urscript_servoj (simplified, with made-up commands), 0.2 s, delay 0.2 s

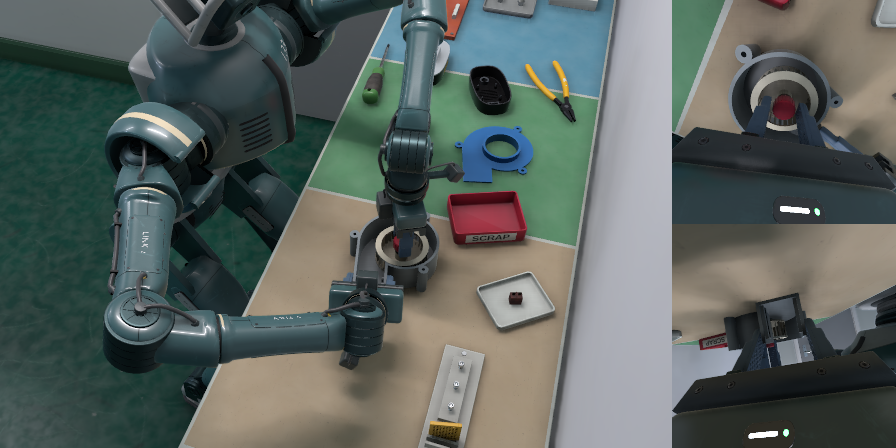R joints 97 62 -111 103 -32 65 -91, 388 -164 46, -28 77 -57, -94 -34 0, 55. L joints 123 -4 -121 88 -51 63 107, 406 -69 59, 0 0 -100, 56 -83 0, 35. Torso joints 255. Base. Camera 685 -856 1062, -30 58 -76, 90 44 -2
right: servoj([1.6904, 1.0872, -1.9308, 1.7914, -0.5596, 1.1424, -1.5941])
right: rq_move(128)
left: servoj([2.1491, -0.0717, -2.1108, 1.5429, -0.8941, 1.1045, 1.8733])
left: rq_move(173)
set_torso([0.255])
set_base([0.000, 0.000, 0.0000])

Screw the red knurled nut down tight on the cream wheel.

right: servoj([1.6912, 1.0868, -1.9311, 1.7928, -0.5611, 1.1394, -1.5912])
right: rq_move(141)
left: servoj([2.2561, -0.1510, -2.2370, 1.5380, -0.7090, 1.0158, 2.6237])
left: rq_move(182)
